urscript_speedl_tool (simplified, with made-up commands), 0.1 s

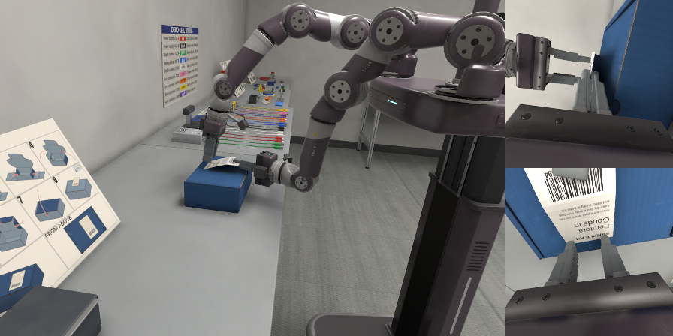R -113 363 1031, -17 99 3, -17 0 -99, 36. L -21 372 1012, -88 0 47, 0 100 0, 0. Base. Camera 478, 2 36 93, 100 -6 0

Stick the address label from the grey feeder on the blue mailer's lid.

right: speedl(in_tool([0.010, 0.001, 0.042, 0.00, 0.00, 0.00]), a=5)
right: rq_move(157)
left: speedl(in_tool([0.000, 0.000, 0.000, 0.00, 0.00, 0.00]), a=5)
left: rq_move(255)
set_base([0.000, 0.000, 0.00])
